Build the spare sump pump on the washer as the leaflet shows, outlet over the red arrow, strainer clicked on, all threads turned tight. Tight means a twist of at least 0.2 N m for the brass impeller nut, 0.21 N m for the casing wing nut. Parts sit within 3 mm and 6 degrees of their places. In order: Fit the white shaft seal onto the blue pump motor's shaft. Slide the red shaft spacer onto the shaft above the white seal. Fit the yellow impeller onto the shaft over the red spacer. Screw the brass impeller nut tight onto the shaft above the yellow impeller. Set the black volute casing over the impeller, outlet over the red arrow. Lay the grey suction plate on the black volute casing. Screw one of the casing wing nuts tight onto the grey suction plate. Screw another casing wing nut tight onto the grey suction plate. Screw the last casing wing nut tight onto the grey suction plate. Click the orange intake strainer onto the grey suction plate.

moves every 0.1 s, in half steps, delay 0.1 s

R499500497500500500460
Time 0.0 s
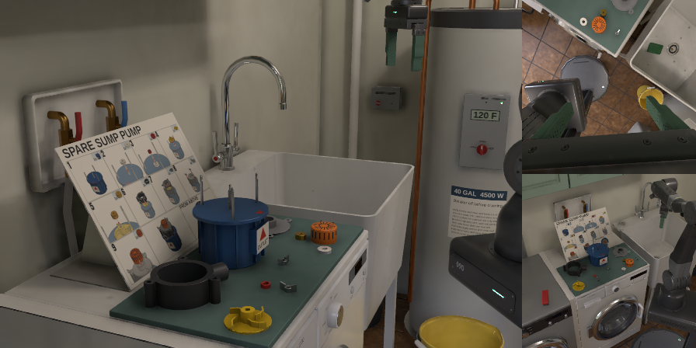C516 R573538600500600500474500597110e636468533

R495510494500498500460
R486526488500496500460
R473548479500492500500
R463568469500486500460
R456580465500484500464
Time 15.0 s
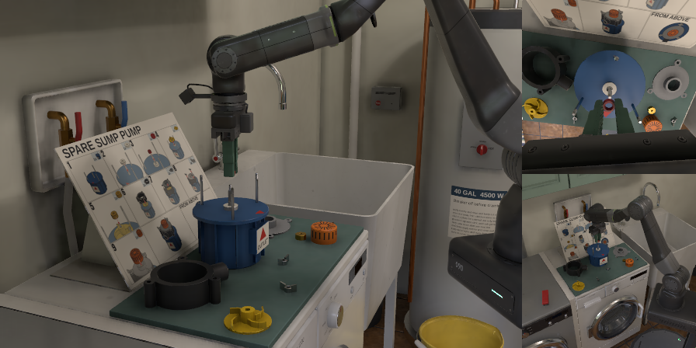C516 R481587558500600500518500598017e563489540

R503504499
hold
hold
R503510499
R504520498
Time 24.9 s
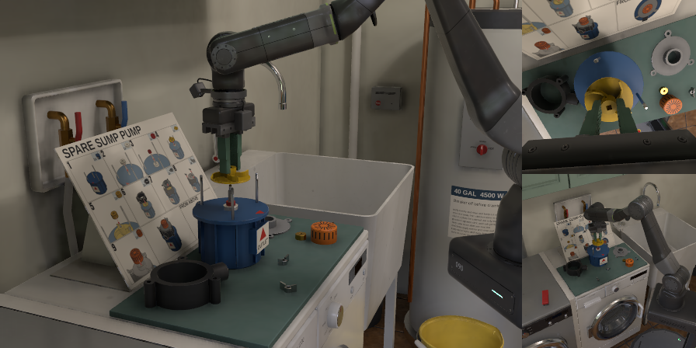C516 R481584558500600500558500582022e564488540

R501508498
R500516500
R503518499
R503516499
R503516499
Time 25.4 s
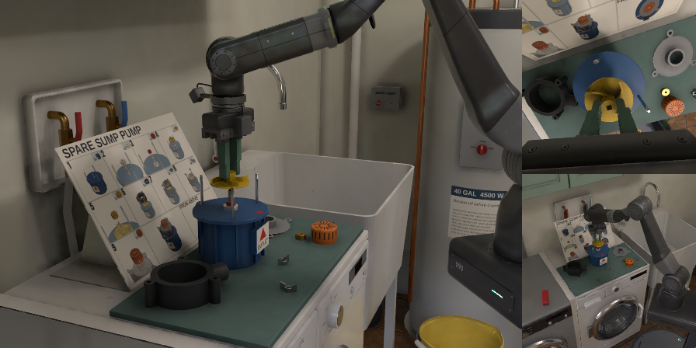C516 R480587558500600500558500582022e563489540

R503518499
R503522499
R501526498
R503526499
R503518499
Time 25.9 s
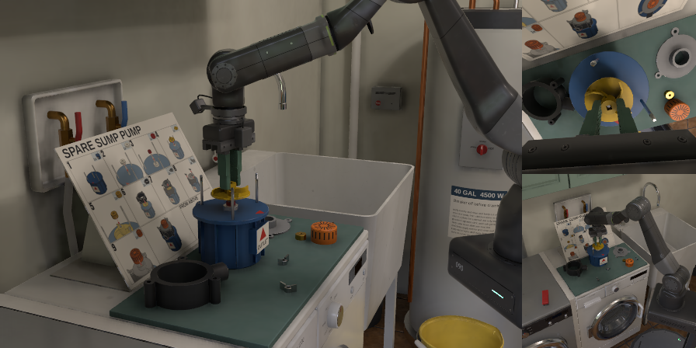C516 R480594558500600500558500582022e560491540

R503508499
hold
hold
R503498499500500500515
hold
hold
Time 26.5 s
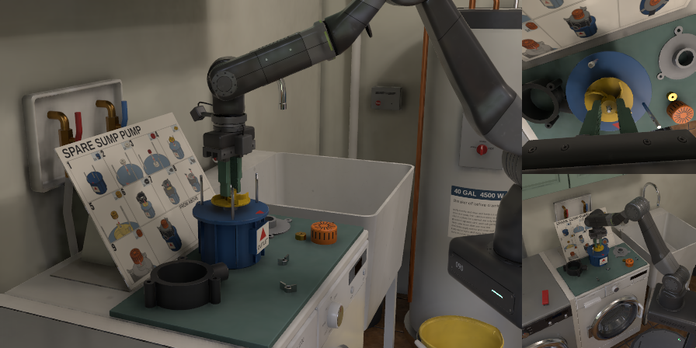C516 R480596558500600500558500582022e559492540

hold
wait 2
R501496498
R501478498
R504458501500498500503
R519442511500488500500
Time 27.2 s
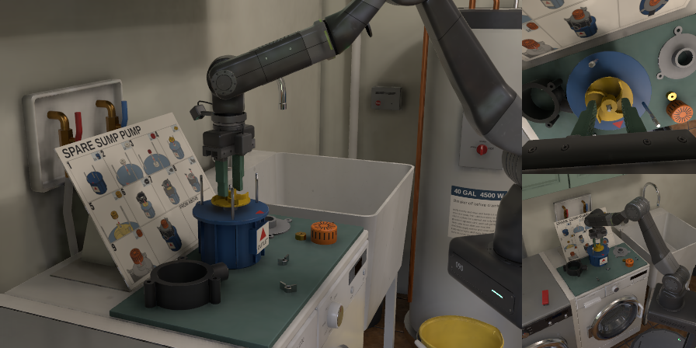C516 R480595558500600500558500582037e560491540

R536436525500474500500
R559458541500458500500
R576488552500444500500
R581512556500444500500
R577526554500450500500
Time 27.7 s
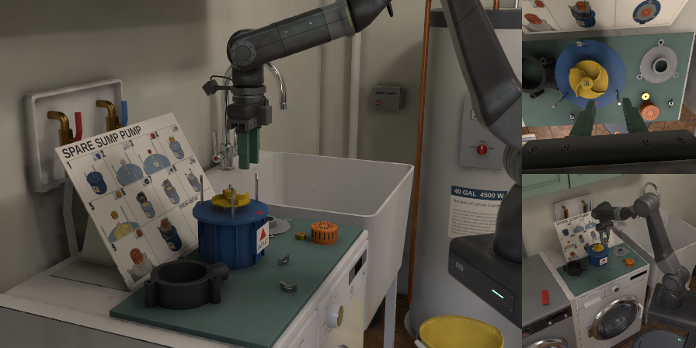C516 R492584566500600500530500595040e572483544

R569548548500464500500
R559566541501478498500
R550578533501488498500
R542584527
R541586526
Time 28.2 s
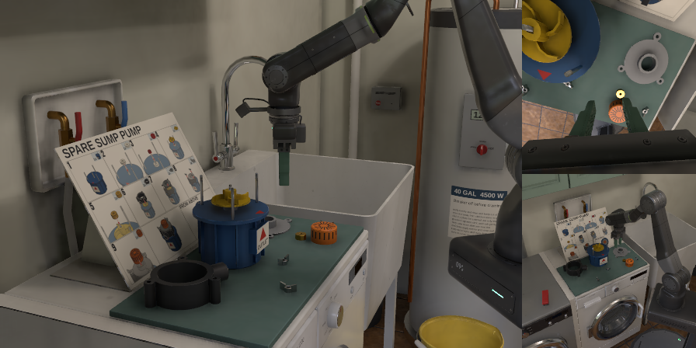C516 R509598579500600500501500600040e575482549

R538582526
R530564521
R523542513
R514520505
hold
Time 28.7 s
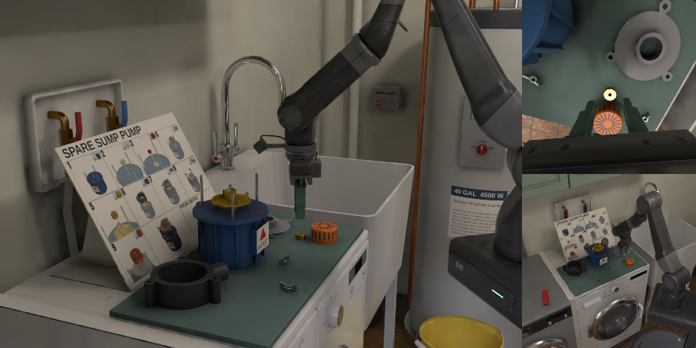C516 R517618585500600500500500600040e568487555

R501498498
hold
hold
hold
R503516499
R503532499
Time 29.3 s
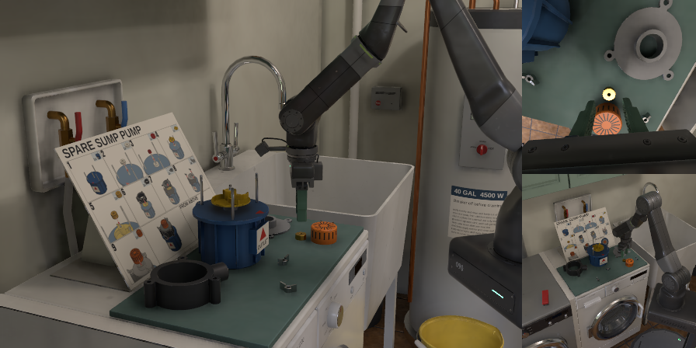C516 R518619585500600500500500600040e567487555

R501540498
R501538498
R503534499
R503526499
R503514499
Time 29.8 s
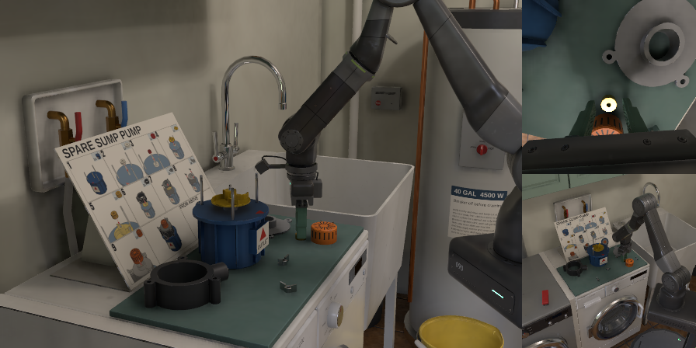C516 R518629585501600500500500600040e561493557

hold
hold
R502498497500500500460
hold
hold
R503498499
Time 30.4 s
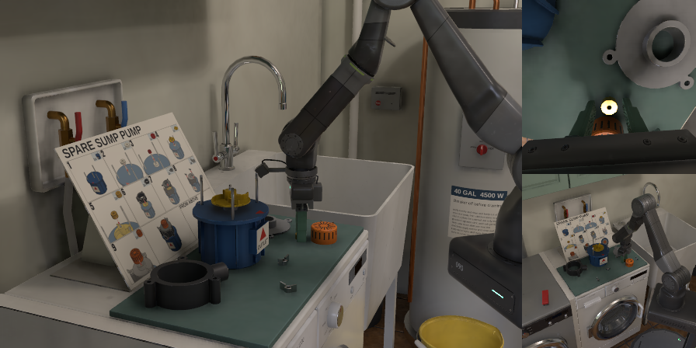C516 R518630585500600500501500600034e560494557

hold
hold
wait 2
R501476498502496501500
R499452497502486501500
R493424493500456500500
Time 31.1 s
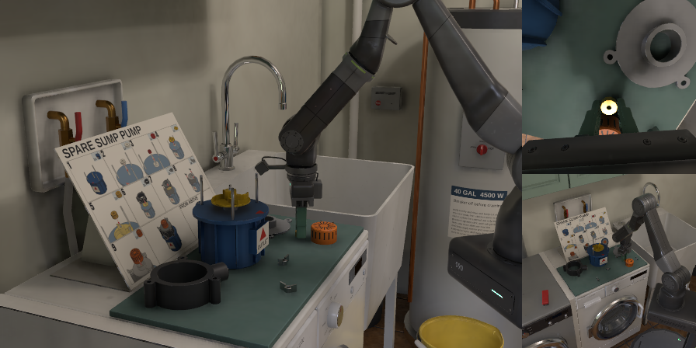C516 R518627585500600500498500600023e561493557

R488408489500426500500
R485398487500408500500
R484396484500402500500
R480398484500400500500
R476404481500398500500
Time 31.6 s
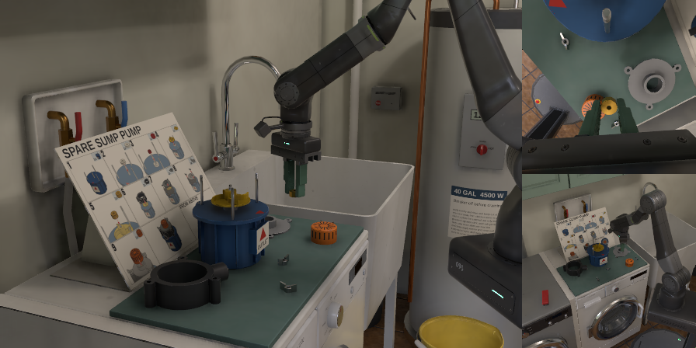C516 R514602582500600500430500571023e575482551

R468420473500396500500
R455438464500396500500
R440460453501398498500
R428478445500398500500
R420492440500398500500
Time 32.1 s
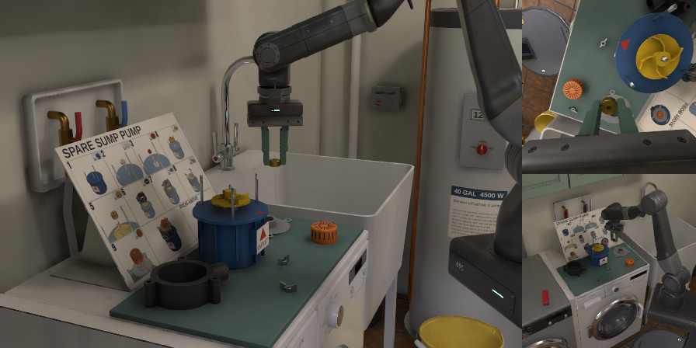C516 R501585573500600501402501482023e578480546

R420498440500400500500
R428500445499412502500
R441504455499428502500
R465512473499454502500
R486520488500478500500
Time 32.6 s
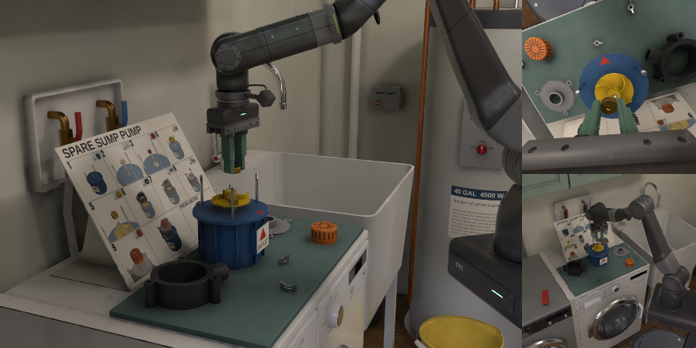C516 R481585559500600501445501417023e565488541

R498512496
R501502498
R503498499499500502500
hold
hold
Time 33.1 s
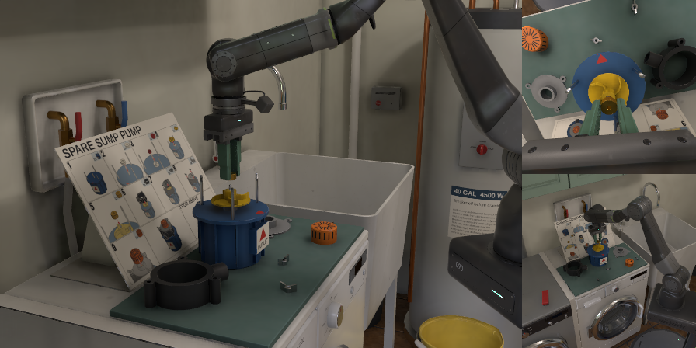C516 R480588558500600500450500414023e563489540

R502506501
R502514501
R503516499
R503512499
R503510499
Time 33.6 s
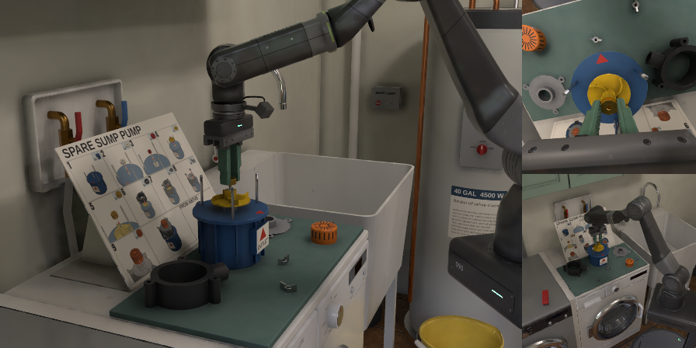C516 R480591558500600500450500414023e562490540

R503510499500508500500
R501506498500548500500
R503502499500590500500
R503500499500610500500
R503500499500614500500
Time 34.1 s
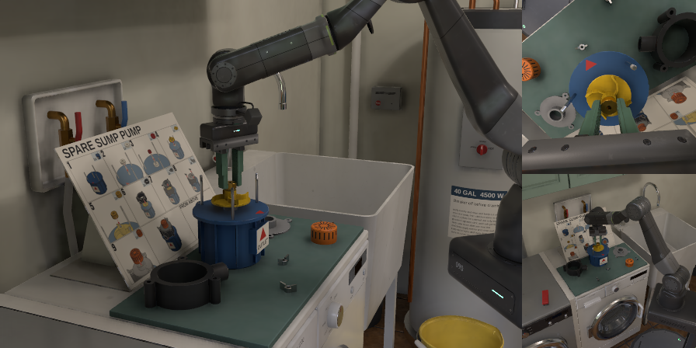C516 R480593558500600500417500445023e561491540

R503500499500614500500
R503500499500614500500
R503500499500614500500
R501500498500614500500
R501500498500614500500
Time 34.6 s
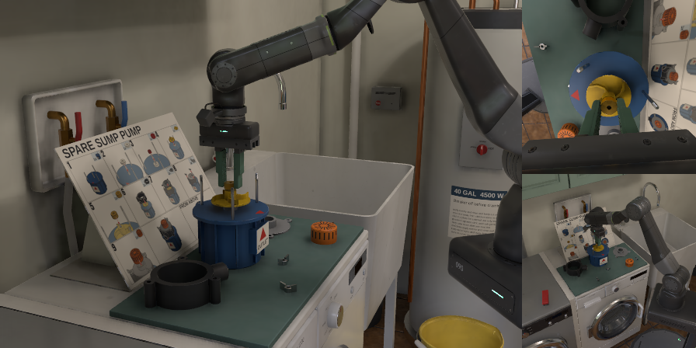C516 R480593558500600500412500547023e561491540

R501500498500614500500
R501500498500614500500
R501500498500614500500
R501500498500614500500
R501500498500614500500
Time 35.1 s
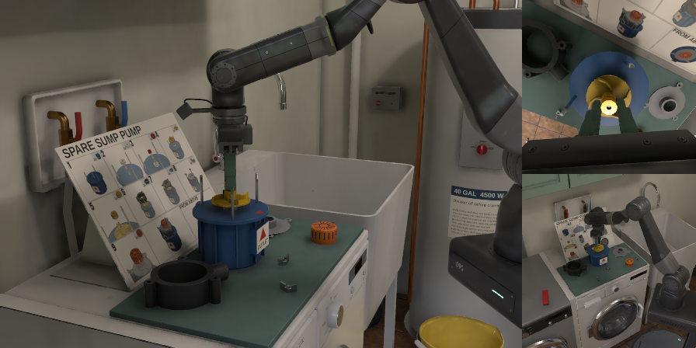C516 R480593558500600500499500600023e561491540

R503500499500614500500
R503500499502614501500
R503500499502614501500
R503500499500614500500
R503500499500614500500
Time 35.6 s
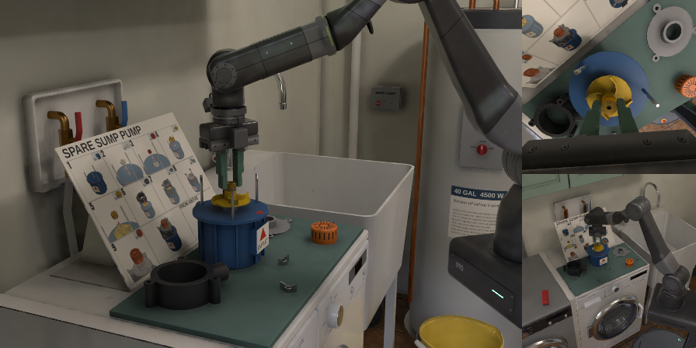C516 R480593558500600500588500548023e561491540

R503500499500614500500
R503500499500614500500
R503500499502614501500
R503500499502614501500
R503500499500614500500
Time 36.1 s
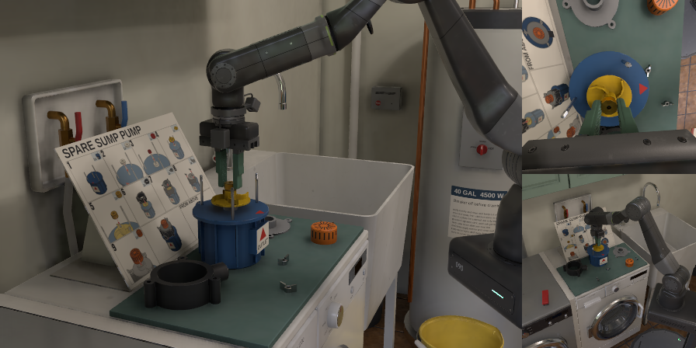C516 R480593558500600500584500446023e561491540

R503500499500614500500
R503500499502606501500
R503500499502566501500
hold
R503500499500504500500
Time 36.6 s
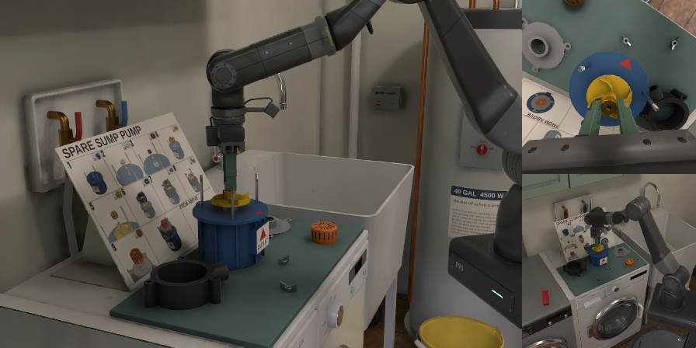C516 R480593558500600500517500401023e561491540

hold
hold
R503500499500498500510
R503500499500498500508
hold
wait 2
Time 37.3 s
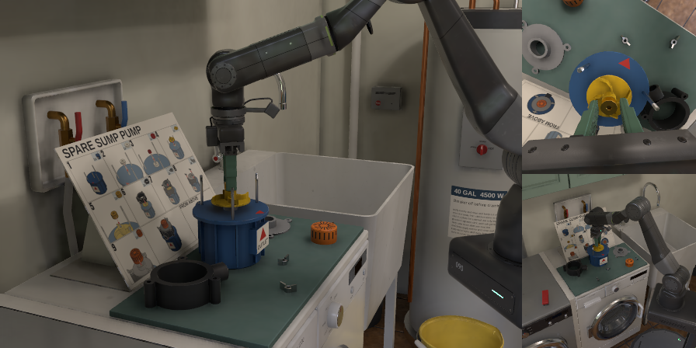C516 R480593558500600500516500401033e561491540

hold
R503498499500492500500
R503498499500454500500
R501498498500412500500
R501498498500392500500
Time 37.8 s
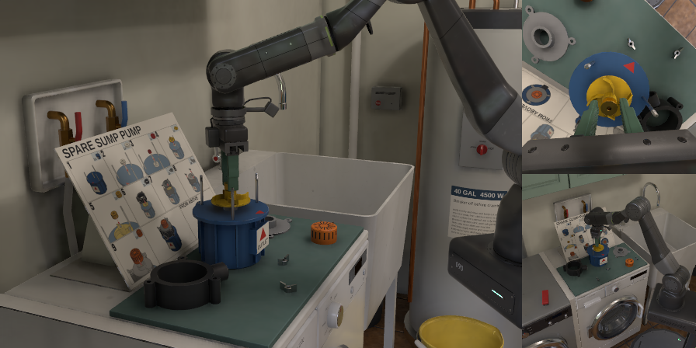C516 R480593558501600500539500408031e561491540

R503498499499388502500
R503498499499388502500
R503498499500388500500
R501498498500388500500
R501498498500388500500
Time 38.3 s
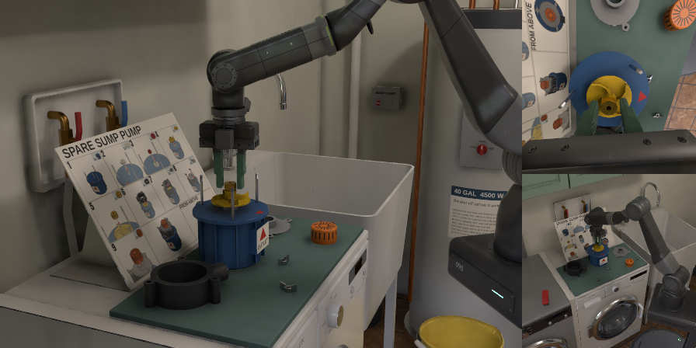C516 R480593558500600500599500489031e561491540

R503498499500388500500
R503498499500388500500
R503498499500388500500
R503498499500388500500
R503498499500388500500
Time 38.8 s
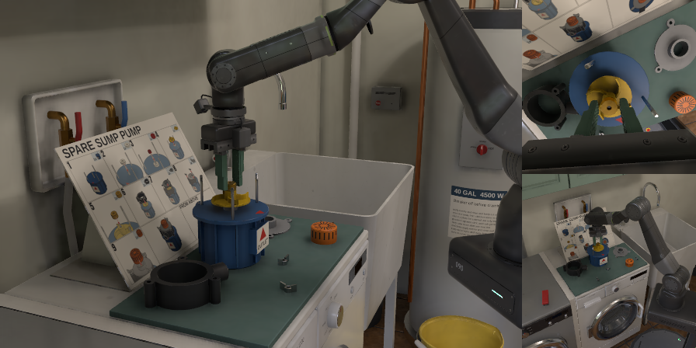C516 R480593558500600500559500581031e561491540

R503498499500388500500
R503498499500388500500
R501498498500388500500
R501498498500388500500
R503498499500388500500
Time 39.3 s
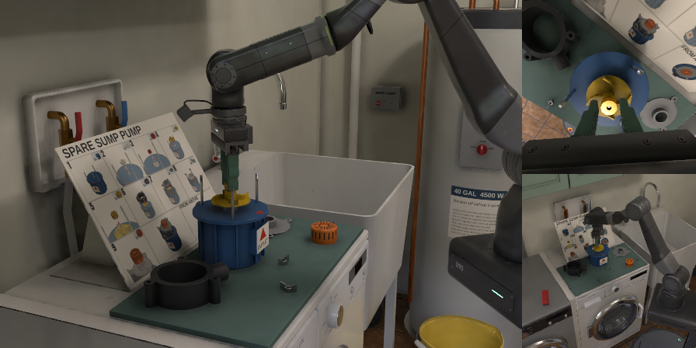C516 R480593558500600500458500591031e561491540

R503498499500388500500
R503498499500388500500
R503500499500388500500
R503500499499388502500
R501498498499388502500
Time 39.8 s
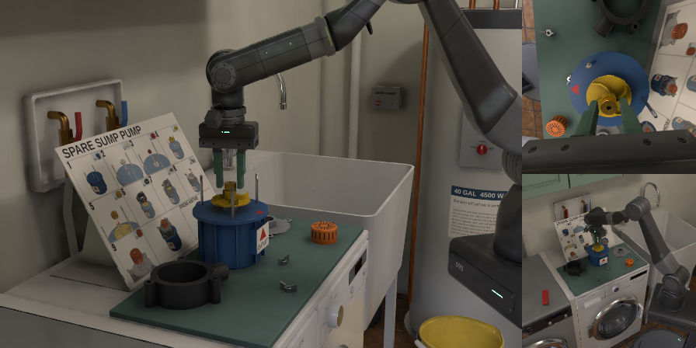C516 R480593558501600500400501508031e560491540

R503496499502388501500
R503498499502388501500
R503498499500396500468
R501498498500436500500
R501498498500478500500
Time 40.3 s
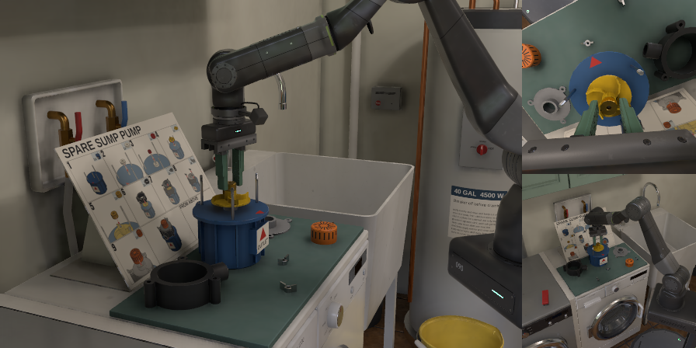C516 R480593558500600500439500421031e561491540

R503498499500496500500
hold
hold
R501498498500508500500
R501500498500548500500
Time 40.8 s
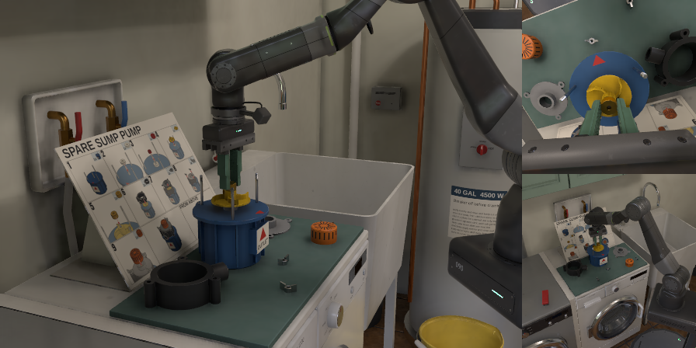C516 R480593558500600500441500419023e561491540

R501500498499590502500
R501500498499608502500
R501500498500612500500
R501500498500612500500
R501500498500612500500
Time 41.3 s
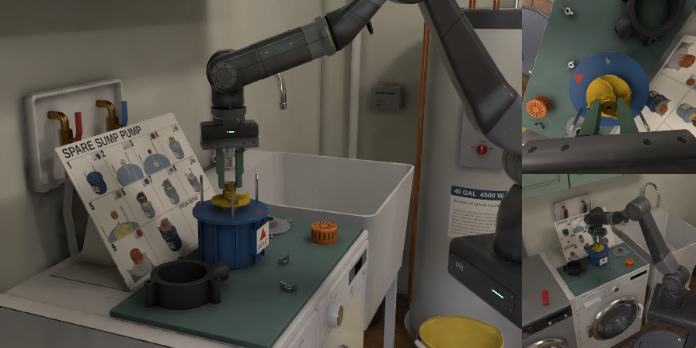C516 R480593558500600500400500492023e561491540

R501500498500612500500
R503500499502612501500
R503500499502612501500
R501498498500612500500
R501498498499612502500
